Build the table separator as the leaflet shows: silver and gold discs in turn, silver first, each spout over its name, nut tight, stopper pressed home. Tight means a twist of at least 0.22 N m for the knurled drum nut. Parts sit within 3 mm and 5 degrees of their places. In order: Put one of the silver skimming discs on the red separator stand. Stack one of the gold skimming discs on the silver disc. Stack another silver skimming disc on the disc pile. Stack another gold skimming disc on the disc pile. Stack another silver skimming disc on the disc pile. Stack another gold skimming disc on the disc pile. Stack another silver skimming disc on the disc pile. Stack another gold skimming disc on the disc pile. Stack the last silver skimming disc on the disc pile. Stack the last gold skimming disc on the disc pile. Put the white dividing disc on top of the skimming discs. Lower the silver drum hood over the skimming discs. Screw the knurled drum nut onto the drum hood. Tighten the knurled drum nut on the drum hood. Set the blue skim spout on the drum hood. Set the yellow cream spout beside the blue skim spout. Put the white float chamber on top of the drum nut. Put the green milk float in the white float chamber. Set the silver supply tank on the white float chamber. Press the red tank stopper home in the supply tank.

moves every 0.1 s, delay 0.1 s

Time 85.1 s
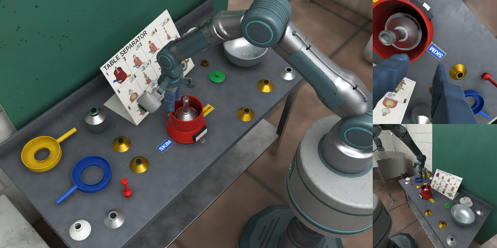C555 R476802477496599491463490408040e542674451

R471534470497500502500
R472536471497500502500
R472537472497500502500
R472537473497500502500
R473537474498500502500
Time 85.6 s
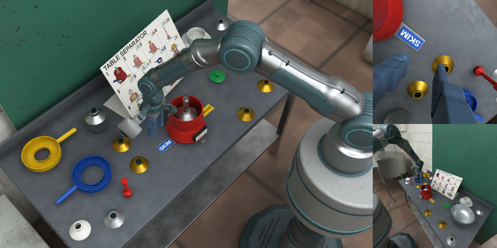C555 R460820461495599485463484408040e529692446

R473537474498500502500
R475536475498500502500
R480530479
R485522485499500502500
R492511493
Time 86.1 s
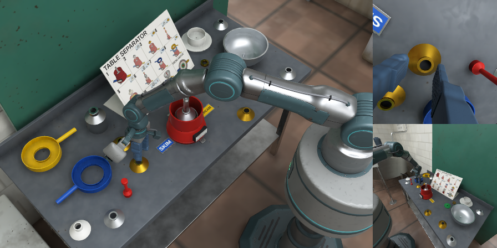C555 R446840447494598482464481409040e520715440

R499503499499501501500
hold
hold
hold
R501499500
R501503501
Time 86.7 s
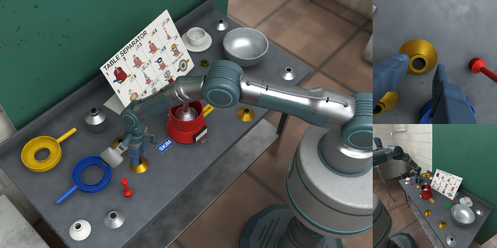C555 R443843446493598481463479409040e519719439

R502511503500499501500
R503515504
R503513503
R502506503
R503502503
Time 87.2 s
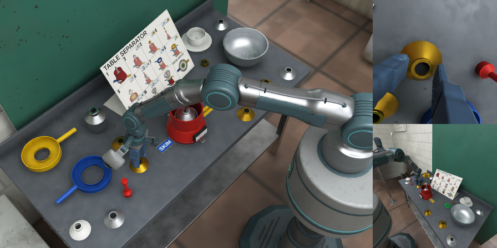C555 R443849447492598480464479409040e519724440

R502498503
R502498502
hold
hold
hold
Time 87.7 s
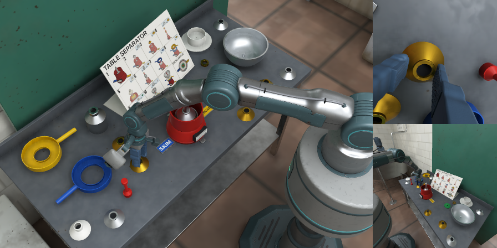C555 R444850448492598481464479409040e519725441

hold
hold
R502498500
hold
R502498501
R502498501
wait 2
R501499500500505500495
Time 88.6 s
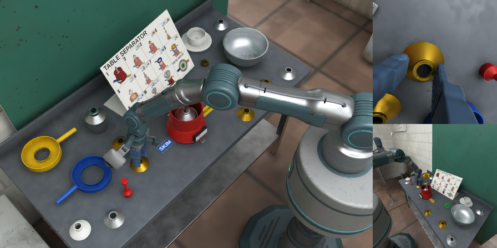C555 R444849448492598481464479409040e519724441

R500500500500510500500
R500500500500513500500
R500500501500512500500
R501499501500507500500
hold
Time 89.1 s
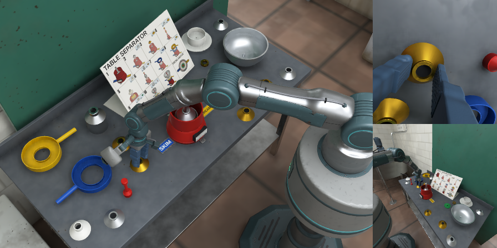C555 R443850448489598482448479417035e519724441

hold
R501499500500500500492
hold
R501499500500500500494
hold
R502499500
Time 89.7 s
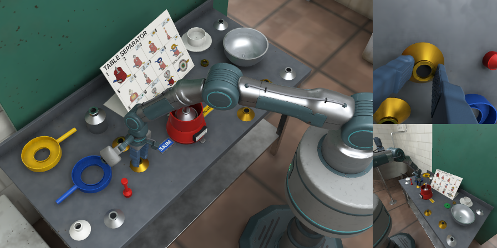C555 R443850448490598483447480417032e519724440

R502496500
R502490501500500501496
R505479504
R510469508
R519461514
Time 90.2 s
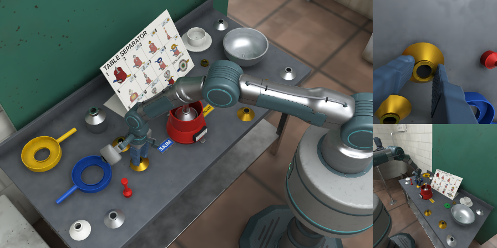C555 R444846449489598483448479417032e520719441

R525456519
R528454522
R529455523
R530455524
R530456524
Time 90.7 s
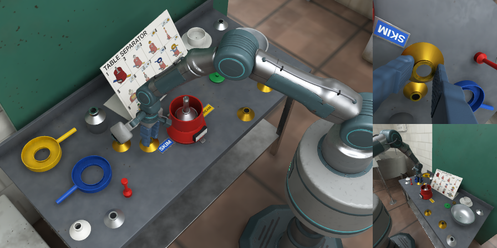C555 R456824458488598483448479417033e528694446

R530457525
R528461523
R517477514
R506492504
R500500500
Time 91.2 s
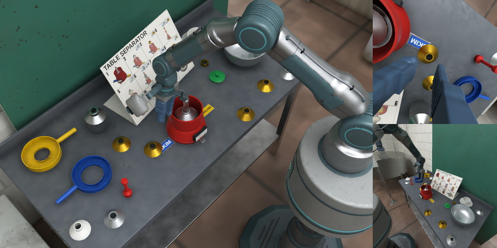C555 R470805470488598483448479417028e540676451

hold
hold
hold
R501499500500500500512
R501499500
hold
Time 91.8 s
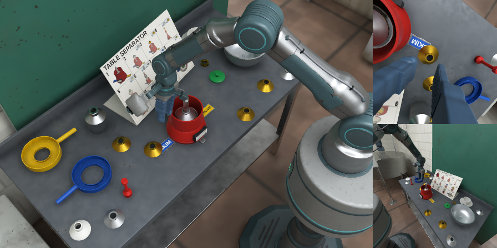C555 R469805470489598483448479417029e540677451

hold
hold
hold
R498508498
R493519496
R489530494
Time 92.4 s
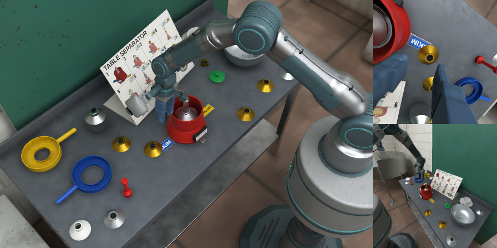C555 R469808469489598483448479417040e539678451

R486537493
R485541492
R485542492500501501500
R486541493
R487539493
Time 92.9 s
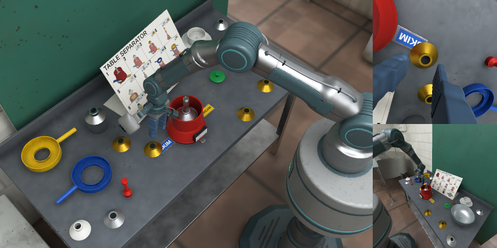C555 R460829466489598482447479418040e530695451

R490533495
R494524497
R498512499500501501500
hold
R501498500
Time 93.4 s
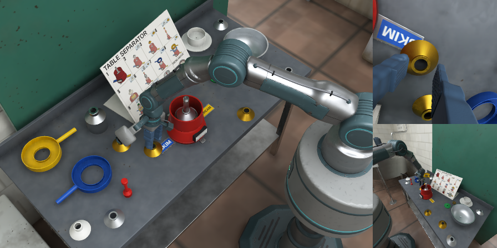C555 R456843464489598482447479418040e525710451

hold
R501500500
R501507501500498500500
R501513501500496500500
R502514501
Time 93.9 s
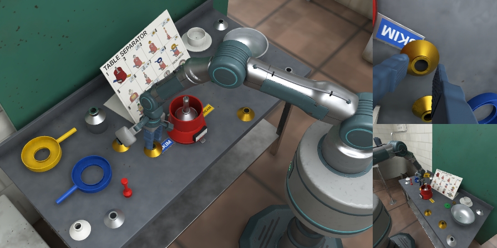C555 R456845464489598482448479417040e524711451

R502510501501499500500
R502504502
R502500502
R502498502
hold
